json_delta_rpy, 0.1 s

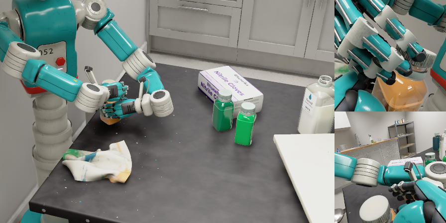R 307 96 154, -88 21 -42, 23 97 0, 59, tips 10 -2 83, 14 66 83, 3 67 83, -8 68 80, -19 67 69. L 291 101 87, -93 -21 -31, -22 97 0, 44, tips 9 -5 82, 13 -59 83, 2 -59 83, -8 -59 80, -19 -58 72. Camera 1472 -399 888, -72 43 -54, 49 87 3

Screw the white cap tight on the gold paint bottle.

{"right": {"position": {"x": -5.3, "y": 0.9, "z": -2.0}, "grip": 0.89, "index": {"index_x": 0.0, "index_y": 1.4, "index_z": 0.4}, "middle": {"middle_x": 0.0, "middle_y": 1.5, "middle_z": 0.0}, "little": {"little_x": 0.0, "little_y": -1.7, "little_z": 0.9}}, "left": {"position": {"x": -0.1, "y": 0.4, "z": 0.0}, "grip": 0.46}}
